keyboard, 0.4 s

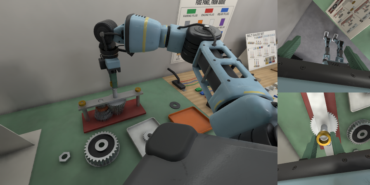R -111 299 491, 0 100 1, 38 1 -92, 33. L -414 94 -107, 0 100 0, 59 0 81, 110. Base. Head -54 36. Camera 492, 0 58 81, 100 0 0

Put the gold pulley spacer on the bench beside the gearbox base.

R> a4 r7 w36 e34 j1 x33
